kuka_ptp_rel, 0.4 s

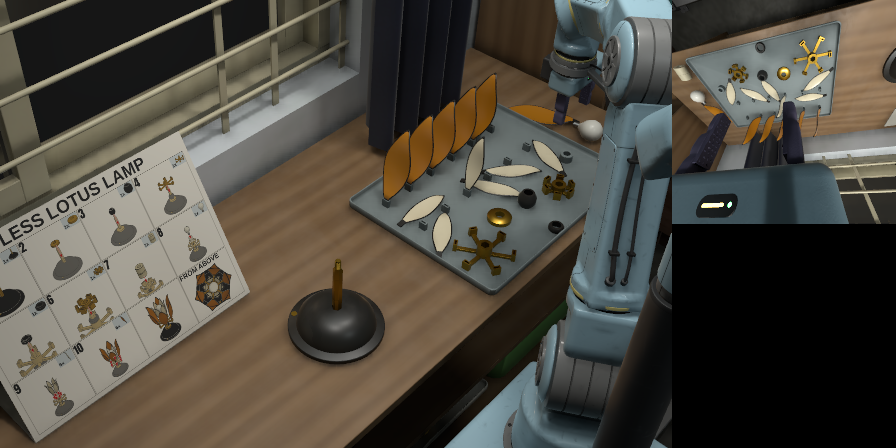R joints 60 13 12 102 -25 77 -70, 337 -336 297, -1 0 -100, -1 100 0, 66. Torso joints 394. Base. Camera -205 781 1139, 50 -54 -67, -73 -69 2

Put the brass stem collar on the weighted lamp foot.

PTP_REL {A1 -9.47, A2 6.38, A3 0.02, A4 8.28, A5 -14.94, A6 -17.48, A7 5.78}
GRIP(55.0)
